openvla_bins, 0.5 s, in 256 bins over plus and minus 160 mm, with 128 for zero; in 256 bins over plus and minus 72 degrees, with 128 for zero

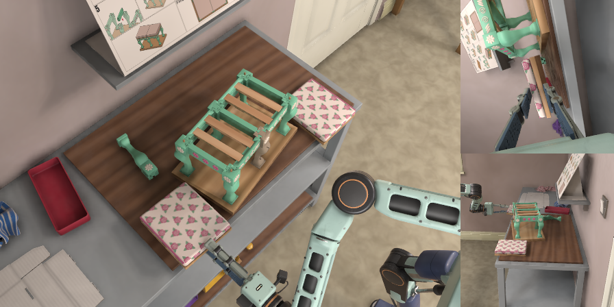R -43 245 1146, -72 -60 36, -2 53 85, 32. Base. Camera 1966, 2 -52 -85

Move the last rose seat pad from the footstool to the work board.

127 145 156 128 128 128 0 128 128 128
